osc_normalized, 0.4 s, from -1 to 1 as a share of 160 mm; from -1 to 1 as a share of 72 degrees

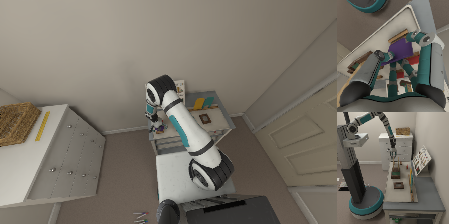R 501 181 118, 0 -21 -98, 100 2 0, 6, tips 0 -6 145, 57 -18 147, 8 11 147, -7 11 147, -57 -18 147. Base. Camera 15 178 1050, 57 -9 -82, -15 -99 0

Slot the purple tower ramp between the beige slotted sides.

[0.048, -0.056, 0.219, -0.100, 0.086, 0.222, 1.00, 0.000, 0.000, 0.000, 0.000, 0.000, 0.000, 0.000, 0.000, 0.000, 0.000, 0.000, 0.000, 0.000, 0.000, 0.000, 0.000, 0.000, 0.000]
